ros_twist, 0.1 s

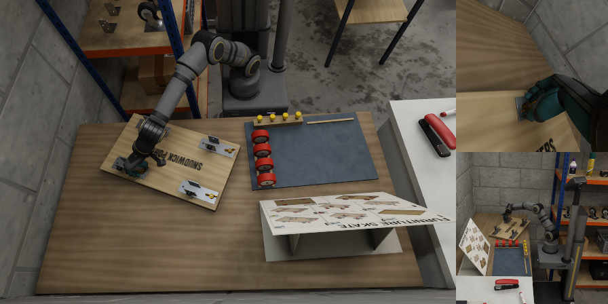R 494 -381 48, -1 1 -100, 35 -94 -1, 20, tips 8 22 105, 20 54 105, 7 57 106. Base. Camera 842 -33 890, -44 -4 -90, 1 100 -5

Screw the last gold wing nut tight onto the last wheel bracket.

twist: {linear: {x: 0.004, y: -0.006, z: 0.003}, angular: {x: -0.01, y: -0.03, z: -0.48}}
gripper: {position: 0.005}
thumb: {thumb_x: 0.000, thumb_y: 0.000, thumb_z: 0.000}
index: {index_x: 0.000, index_y: 0.000, index_z: 0.000}
middle: {middle_x: -0.002, middle_y: -0.010, middle_z: -0.005}
cmd_vel: {linear: {x: 0.000, y: 0.000}, angular: {z: 0.00}}
